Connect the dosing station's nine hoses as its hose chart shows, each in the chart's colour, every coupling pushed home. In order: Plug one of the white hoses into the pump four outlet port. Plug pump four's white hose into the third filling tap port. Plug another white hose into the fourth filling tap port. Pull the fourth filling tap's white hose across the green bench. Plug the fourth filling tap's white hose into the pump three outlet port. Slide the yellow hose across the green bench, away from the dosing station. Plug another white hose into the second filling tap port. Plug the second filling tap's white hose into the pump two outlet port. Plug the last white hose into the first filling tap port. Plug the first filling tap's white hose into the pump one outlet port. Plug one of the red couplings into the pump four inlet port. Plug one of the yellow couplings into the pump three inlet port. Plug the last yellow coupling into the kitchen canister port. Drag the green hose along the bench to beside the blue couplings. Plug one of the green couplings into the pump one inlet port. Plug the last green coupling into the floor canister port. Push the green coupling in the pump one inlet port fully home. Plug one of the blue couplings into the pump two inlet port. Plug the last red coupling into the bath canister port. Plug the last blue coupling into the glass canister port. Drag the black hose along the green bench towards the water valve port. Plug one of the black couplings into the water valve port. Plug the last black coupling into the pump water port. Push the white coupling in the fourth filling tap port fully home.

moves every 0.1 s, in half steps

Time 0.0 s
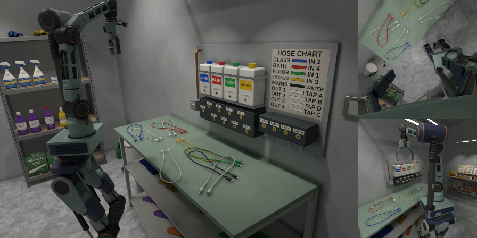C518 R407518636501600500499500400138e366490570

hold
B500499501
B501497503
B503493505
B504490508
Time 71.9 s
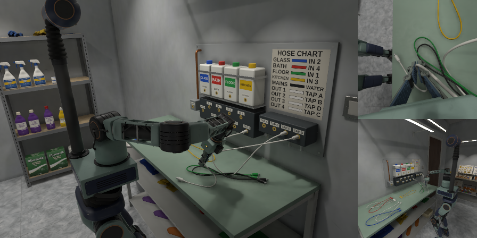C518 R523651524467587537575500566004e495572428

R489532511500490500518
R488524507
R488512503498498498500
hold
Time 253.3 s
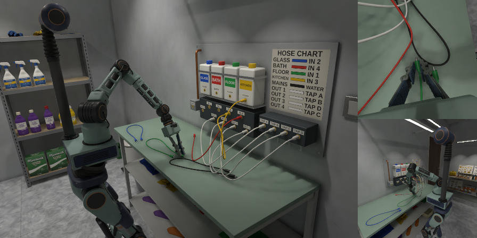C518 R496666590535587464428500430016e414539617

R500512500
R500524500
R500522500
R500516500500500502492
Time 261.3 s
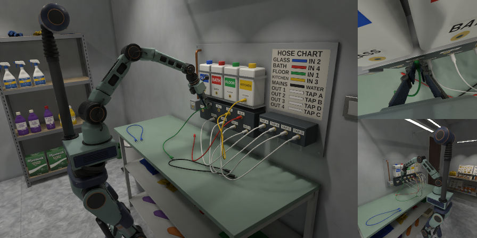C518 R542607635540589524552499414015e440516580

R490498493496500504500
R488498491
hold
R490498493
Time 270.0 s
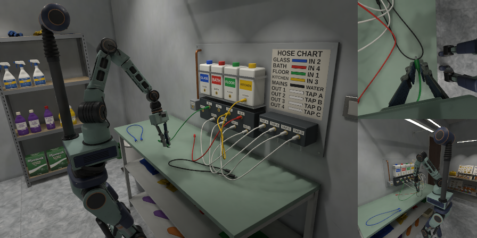C518 R476641577521596480430500428015e406508592

R502416466513470515500
R508412470511470515500
R519410473509468514500
R531410476507468514500
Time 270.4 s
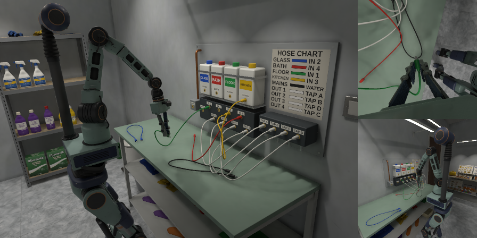C518 R478622571514599493449501414015e405494565

R545412482505466512500
R556414489502464510500
R566420497500466508500
R574424502500466504500
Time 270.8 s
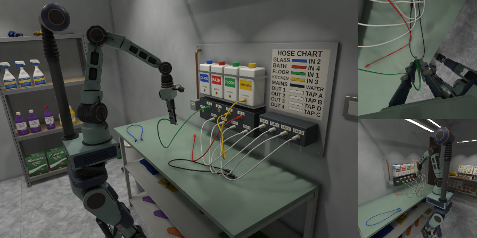C518 R489605568509600498470500405015e407493557

R581432510500464500500
R585436514500464496500
R589444518500464494500
R591450521499464490500
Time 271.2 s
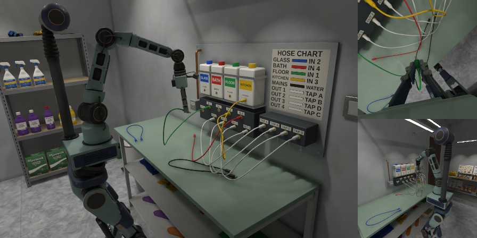C518 R509590571511599500500500400015e416496563

R591456525501466486500
R591460527503466484500e541520520
R589466528503468482500
R590470530505468480500
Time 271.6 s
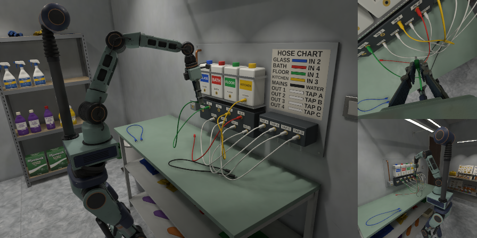C518 R529581577522597505526500403015e426501567

R588476530507468480500
R586480530509470480500
R580486532509474482500
R574492530509476484500
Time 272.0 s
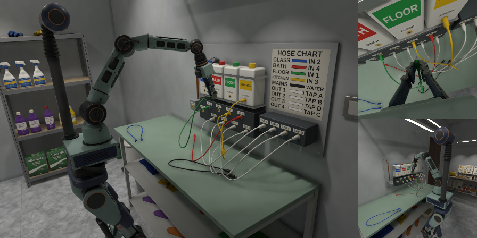C518 R547577583532593516546500411015e436506566

R566500529507484488500
R559508525504492492500
R547516524
R535518518
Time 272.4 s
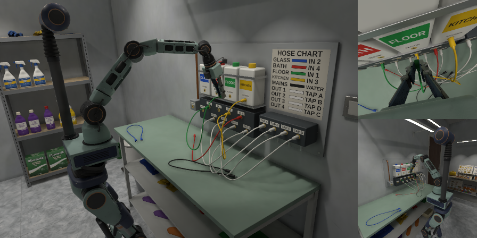C518 R559579588534592520552499414015e446513567

R518512509
R504504502
hold
hold
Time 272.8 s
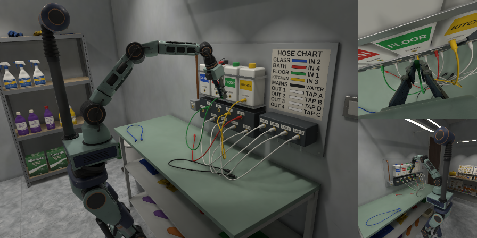C518 R560580589535591520551499414015e448515567

hold
hold
hold
hold
hold
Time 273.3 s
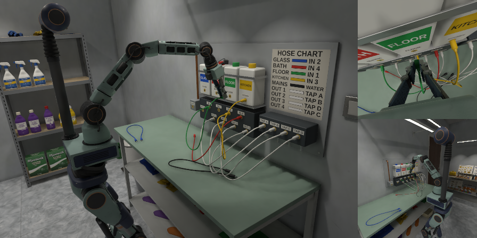C518 R560580589535591520551499414015e448515567

hold
R508500504502500500500
R516500509502500498500
R518500509
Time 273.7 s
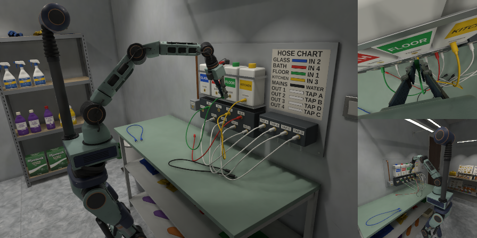C518 R562580590536591521551500414015e449516567

R514500509500500498500
R514500509
R514500509
hold
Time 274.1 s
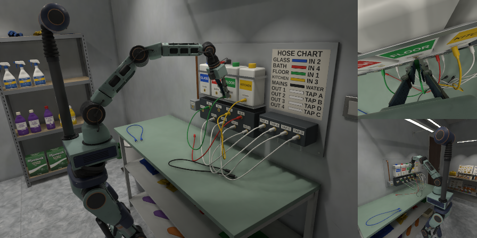C518 R565580592536591521552499414015e452519568

R506502504
hold
hold
hold
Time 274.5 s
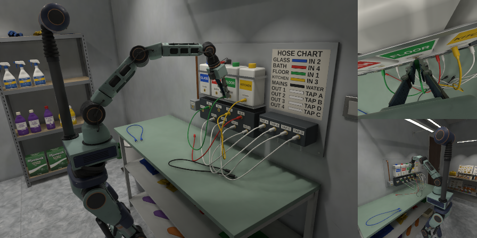C518 R565580592536591521552499414015e453520568

hold
hold
hold
hold
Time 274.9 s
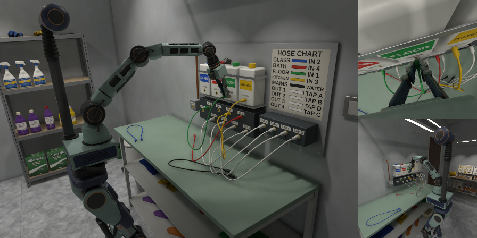C518 R565580592536591521552499414015e453520568

R514500507
R521500511502500498500
R521500513
R523500513
